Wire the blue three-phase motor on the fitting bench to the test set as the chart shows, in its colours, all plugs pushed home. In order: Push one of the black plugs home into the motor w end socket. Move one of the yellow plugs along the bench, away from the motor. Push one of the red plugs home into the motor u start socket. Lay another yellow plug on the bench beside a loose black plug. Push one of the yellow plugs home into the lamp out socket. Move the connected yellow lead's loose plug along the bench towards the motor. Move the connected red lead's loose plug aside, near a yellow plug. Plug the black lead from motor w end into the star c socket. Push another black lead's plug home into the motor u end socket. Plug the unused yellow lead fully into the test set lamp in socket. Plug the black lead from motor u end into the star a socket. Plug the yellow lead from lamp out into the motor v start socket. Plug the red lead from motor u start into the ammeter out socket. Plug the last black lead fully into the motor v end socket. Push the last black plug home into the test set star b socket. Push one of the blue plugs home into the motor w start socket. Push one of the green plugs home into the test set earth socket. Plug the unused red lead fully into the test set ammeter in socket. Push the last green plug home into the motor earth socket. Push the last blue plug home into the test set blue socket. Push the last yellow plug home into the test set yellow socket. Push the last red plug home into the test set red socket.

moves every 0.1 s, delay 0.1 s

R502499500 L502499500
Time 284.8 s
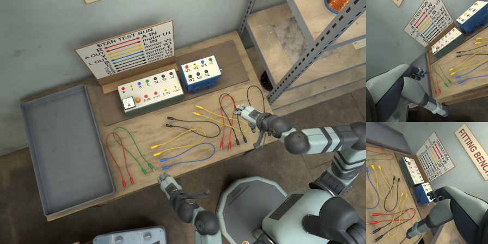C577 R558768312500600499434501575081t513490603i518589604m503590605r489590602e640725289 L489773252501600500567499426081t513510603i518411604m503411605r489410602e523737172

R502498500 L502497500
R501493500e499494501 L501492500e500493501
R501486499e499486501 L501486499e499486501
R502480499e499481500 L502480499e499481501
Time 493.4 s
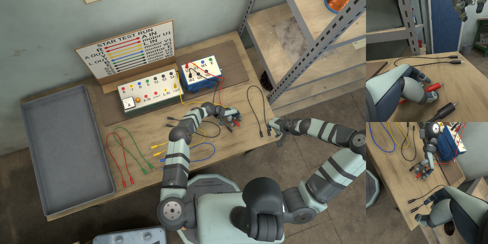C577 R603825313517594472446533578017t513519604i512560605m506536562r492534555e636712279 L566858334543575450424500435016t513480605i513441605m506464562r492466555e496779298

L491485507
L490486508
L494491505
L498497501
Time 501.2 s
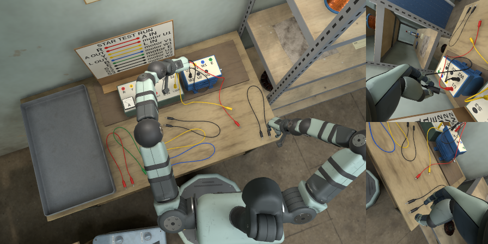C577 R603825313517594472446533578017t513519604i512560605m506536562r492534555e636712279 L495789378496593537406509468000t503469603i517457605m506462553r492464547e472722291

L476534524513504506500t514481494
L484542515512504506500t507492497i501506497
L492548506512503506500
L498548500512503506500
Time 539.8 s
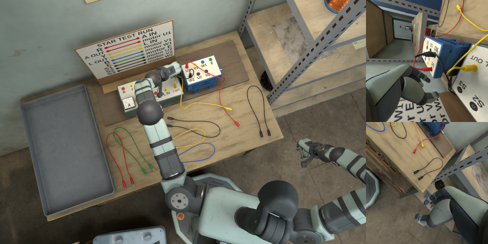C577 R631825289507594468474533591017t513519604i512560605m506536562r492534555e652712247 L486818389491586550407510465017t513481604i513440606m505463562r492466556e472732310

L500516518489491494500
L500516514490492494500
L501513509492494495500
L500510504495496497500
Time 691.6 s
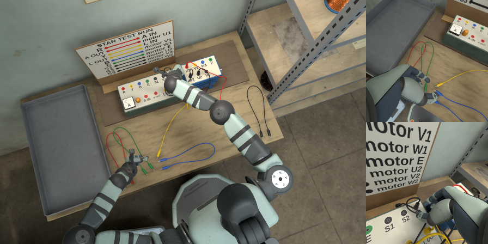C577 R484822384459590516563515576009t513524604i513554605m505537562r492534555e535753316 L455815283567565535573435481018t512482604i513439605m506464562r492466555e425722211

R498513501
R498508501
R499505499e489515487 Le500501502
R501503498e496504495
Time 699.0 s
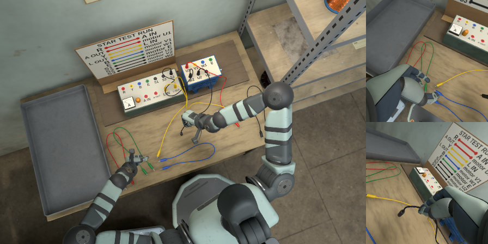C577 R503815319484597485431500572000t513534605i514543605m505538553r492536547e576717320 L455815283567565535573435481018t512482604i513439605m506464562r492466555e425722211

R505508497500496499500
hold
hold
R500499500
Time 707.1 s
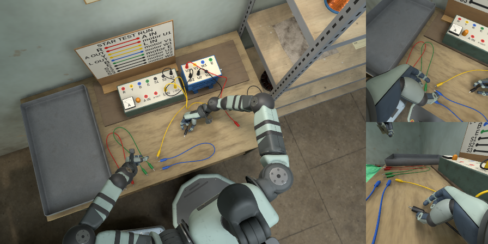C577 R503858324477570433405500532011t513523604i513557605m505536562r492534555e577771329 L455815283567565535573435481018t512482604i513439605m506464562r492466555e425722211

R500505498t500499500i500501500m500501500r500501500
Rt499504499i500497499m500500499
Rt498496501i499503501m500500501r500500501
Rt498498501i499503501
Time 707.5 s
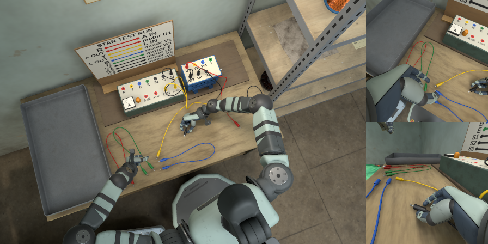C577 R503860323477570433405500532008t515525604i514555604m505537562r492534555e576773329 L455815283567565535573435481018t512482604i513439605m506464562r492466555e425722211

Rt499503499i500498500m500500499r500500499
Rt499511497i501491498m500500498r500500497
Rt500518494i502484495m500500497
Rt500516495i502485495m500500497r500500498
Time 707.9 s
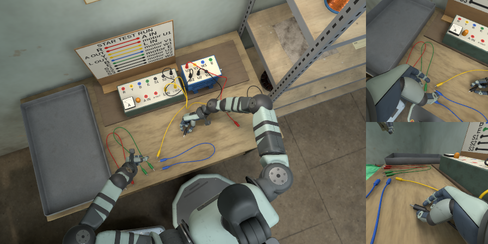C577 R503860323477570433405500532005t514527603i514554604m505536561r492534554e576773329 L455815283567565535573435481018t512482604i513439605m506464562r492466555e425722211

Rt500514495i502486495m500500497r500500498
Rm500500497r500500498
Rt500514495r500500498
Rm500500497r500500498
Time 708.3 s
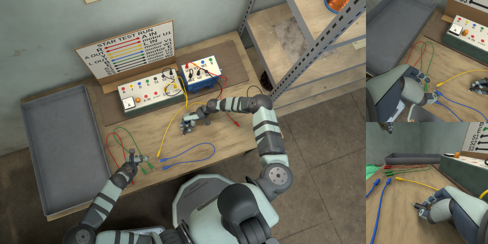C577 R503861323477571433405500532000t514531603i514551604m505536557r492534552e576773329 L455815283567565535573435481018t512482604i513439605m506464562r492466555e425722211

hold
Rt500515494i502485494m500500498r500500498
R501495499501500500500
R501484498503500499500m500501499r500501498
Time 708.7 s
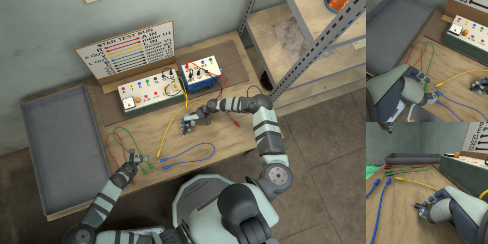C577 R503861323477571433405500532000t514531603i514551604m505536554r492534549e576773329 L455815283567565535573435481018t512482604i513439605m506464562r492466555e425722211

R500470499507500498500t501512496i501487496m500501499
R500458499512499497500t501510497i501489497m500501499e508451506
R499452501516499496500t501512496i501487496r500501499e508444501
R497451503517499495500t502515494i502484494e503445497
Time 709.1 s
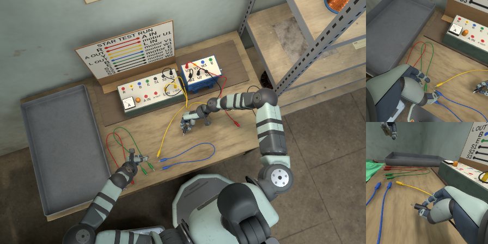C577 R502849323479578441405499532001t513531603i514551605m505537553r492535548e579758331 L455815283567565535573435481018t512482604i513439605m506464562r492466555e425722211

R494452508518499495500t502516494e499448493
R490455513518498495500t502517493i502483493
R487459518517498495500
R484462523517499495500t502514495i503486495
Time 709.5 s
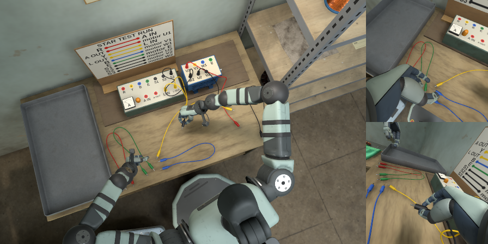C577 R500829328486592463405497530000t513531603i513551605m505538553r492536547e579735328 L455815283567565535573435481018t512482604i513439605m506464562r492466555e425722211

R482466526517499495500t501508498i501491498
R480470529518499495500t501506498i501493498
R479474531518499495500
R478477533517499495500
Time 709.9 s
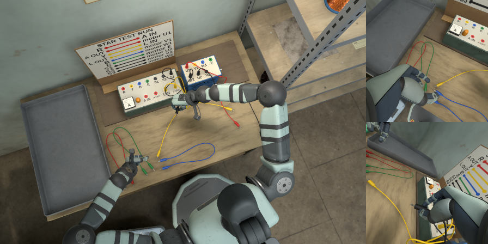C577 R492815340494599489404497528001t512531604i513551605m505538553r492536547e571722322 L455815283567565535573435481018t512482604i513439605m506464562r492466555e425722211

R477480534518499496500
R477485535518499496500t501508497
R476489536518499495500t501510497i502490497
R475492537518498495500t501512496i502488496
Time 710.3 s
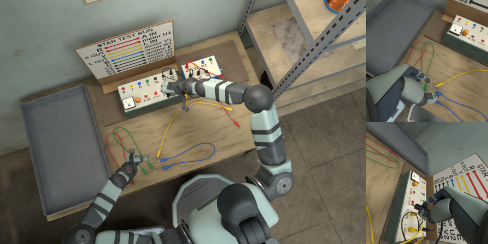C577 R482806357501599515403497525001t512530604i513551605m505538553r492536547e558718317 L455815283567565535573435481018t512482604i513439605m506464562r492466555e425722211

R476498538518499496500t501514495i502487495
R477505537517499496500t502516494i503485494
R479515533518499495500t502517493i503483493
R483527527518499496500
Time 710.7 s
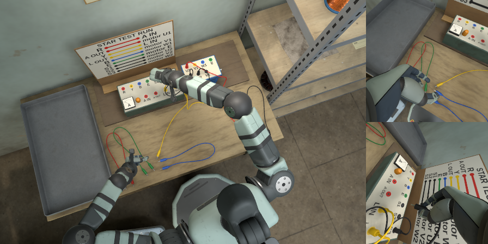C577 R471805374508591540403498523001t512531604i514550605m505538553r492536547e543726314 L455815283567565535573435481018t512482604i513439605m506464562r492466555e425722211

R488536519517499496500t502517493
R494538509516499496500t503517493
R499534502513499497500
R502527499509499498500
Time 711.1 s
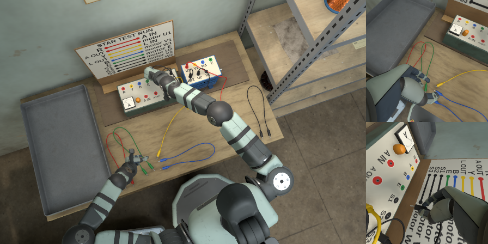C577 R465819384513578561402500521000t511531603i514550605m505538553r492536547e531744311 L455815283567565535573435481018t512482604i513439605m506464562r492466555e425722211

R502517499505500499500t503515495i502486495
R502507499502500500500t503509497i501492497
Rt503507498i501494498
hold
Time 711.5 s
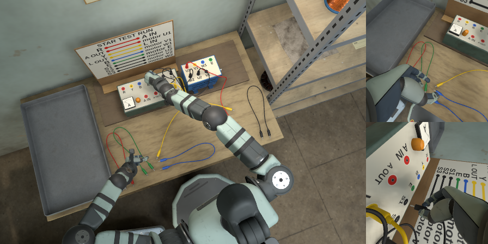C577 R464827384514572568402500520000t512531604i514551605m505538553r492536547e529751310 L455815283567565535573435481018t512482604i513439605m506464562r492466555e425722211

Ri501493498
Rt501507498
hold
hold
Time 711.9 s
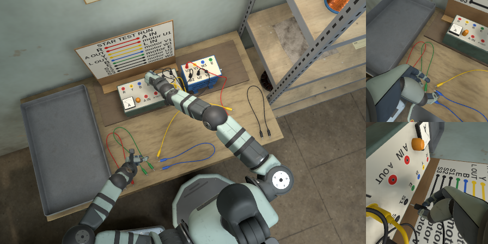C577 R464827384514572568402500520001t513531604i514551605m505538553r492536547e529751310 L455815283567565535573435481018t512482604i513439605m506464562r492466555e425722211

hold
hold
R503499500
R504499500
hold
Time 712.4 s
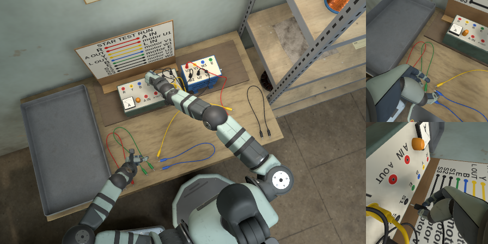C577 R465827384514572568402500520001t513530604i514551605m505538553r492536547e529751310 L455815283567565535573435481018t512482604i513439605m506464562r492466555e425722211

R502499499
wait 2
R501502498
R500505497
R500506498
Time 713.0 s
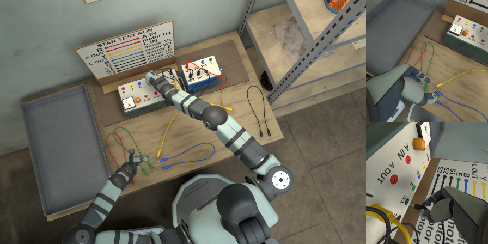C577 R465828384514572568402500520001t513530604i514551605m505538553r492536547e529751310 L455815283567565535573435481018t512482604i513439605m506464562r492466555e425722211

R501505499
R501504499
R502503499
R502502499
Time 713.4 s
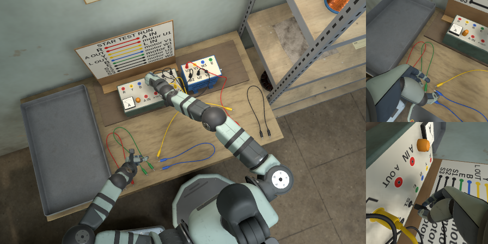C577 R464831384514572568402500520001t513530604i514551605m505538553r492536547e528754310 L455815283567565535573435481018t512482604i513439605m506464562r492466555e425722211

R502501499
hold
R502500499
hold
hold
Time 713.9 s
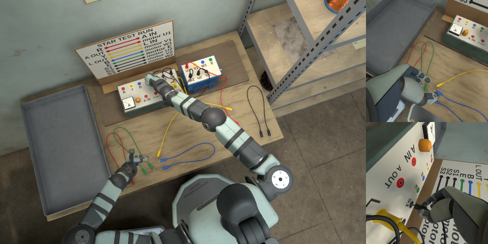C577 R464831384514572568402500520001t513530604i514551605m505538553r492536547e528755310 L455815283567565535573435481018t512482604i513439605m506464562r492466555e425722211

hold
R502501499
hold
R502502499
R502502499t501510496i501491497
Rt501512496i501489497
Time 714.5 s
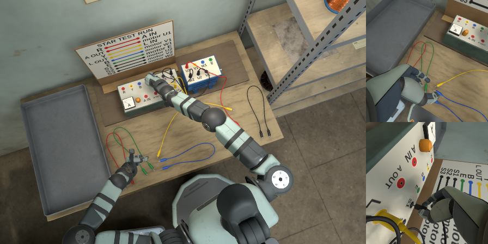C577 R464832384514572568402500520001t512531604i514551605m505538553r492536547e528756310 L455815283567565535573435481018t512482604i513439605m506464562r492466555e425722211

R502501499t502514495i502487495
Rt503515494i503485494
Rt503516493i503483493
Rt503517493i502483493
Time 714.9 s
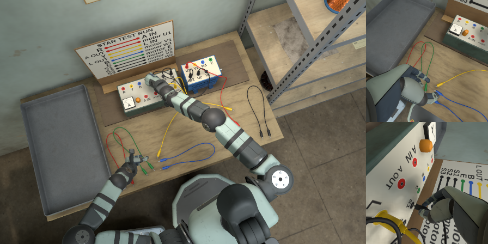C577 R464832383514572568402500520000t512532604i514551605m505538553r492536547e528756310 L455815283567565535573435481018t512482604i513439605m506464562r492466555e425722211

hold
Rt504517493
hold
hold
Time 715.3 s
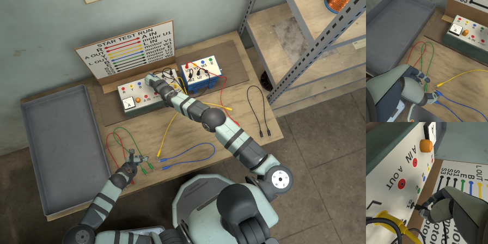C577 R464832383514572568402500520000t511532604i513550605m505538553r492536547e528756310 L455815283567565535573435481018t512482604i513439605m506464562r492466555e425722211

hold
R503500500
R503501501
R502501500
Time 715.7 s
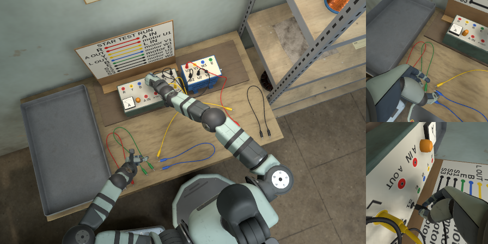C577 R464832384514572568402500520000t512532604i513550605m505538553r492536547e528756310 L455815283567565535573435481018t512482604i513439605m506464562r492466555e425722211

R501502499
R501502497
hold
R504501498500500500500
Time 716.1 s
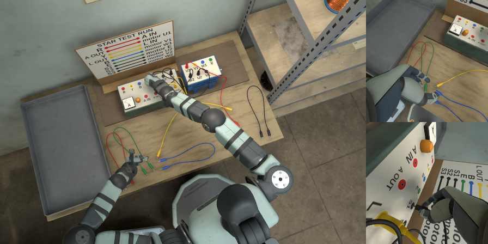C577 R464832383514572568402500520000t511532603i513550605m505538553r492536547e528756310 L455815283567565535573435481018t512482604i513439605m506464562r492466555e425722211

R505502499
R505502500
R504502501
R503502502
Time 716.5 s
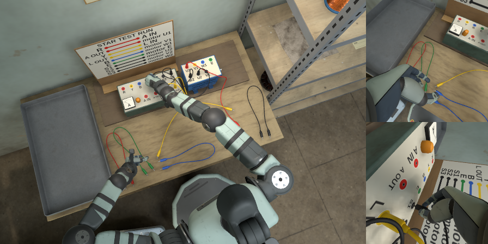C577 R464832383514571569402500520000t512532604i513550605m505538553r492536547e528755310 L455815283567565535573435481018t512482604i513439605m506464562r492466555e425722211

R502503502
R502503500
R502502498
hold
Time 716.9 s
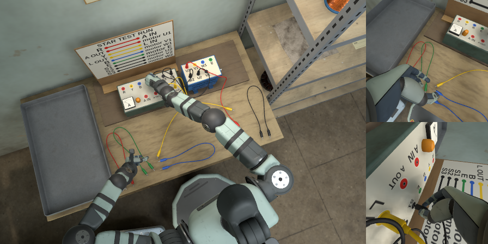C577 R464833384514572568402500520000t512532604i513550605m505538553r492536547e528757310 L455815283567565535573435481018t512482604i513439605m506464562r492466555e425722211

hold
R502500499
hold
hold
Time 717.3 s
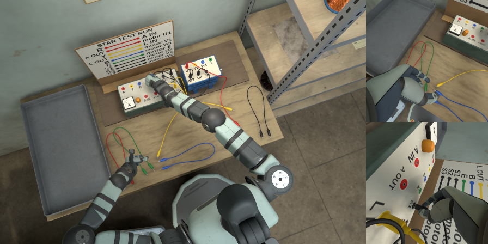C577 R464833383514572568402500520000t512532604i513550605m505538553r492536547e528757310 L455815283567565535573435481018t512482604i513439605m506464562r492466555e425722211

Rt504516494i503485495
R501498499t501507498i501493498
R501494500t500499500i499500500
R500490502i499500500
R500488503i500501500
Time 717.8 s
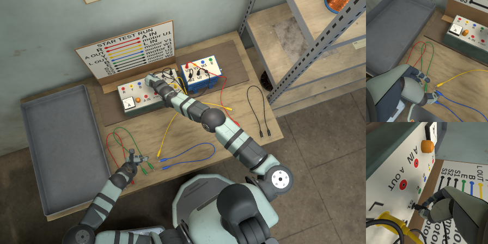C577 R464832383514572568402500520001t512530604i513551605m505538553r492536547e528756310 L455815283567565535573435481018t512482604i513439605m506464562r492466555e425722211

R500490501t499500500
R501494500t499499500i500502500
hold
R502499500i500500499
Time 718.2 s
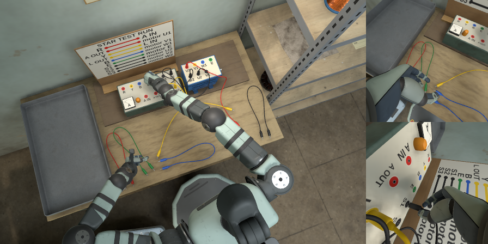C577 R463829384514572568402500520003t512529604i513552605m505538553r492536547e528754309 L455815283567565535573435481018t512482604i513439605m506464562r492466555e425722211

Rt501503500i500497500m500499510r500498509
hold
Rt501504501
Rt501499500i501496500
